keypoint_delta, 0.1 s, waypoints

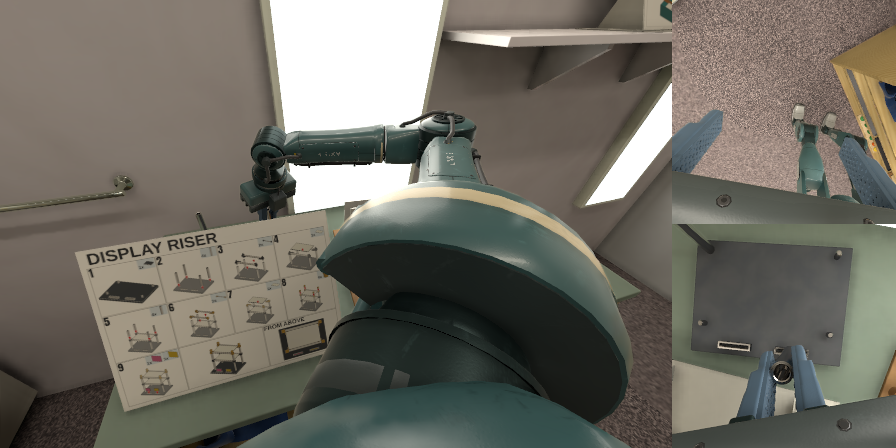R -167 388 518, -23 94 25, 75 0 67, 16. L -495 268 -222, 0 100 0, 44 0 90, 110. Base. Head -64 38. Camera 568, 0 62 78, 100 0 0

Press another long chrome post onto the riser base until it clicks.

R445515478513500514491500492 L500501500 B500500500 E501500
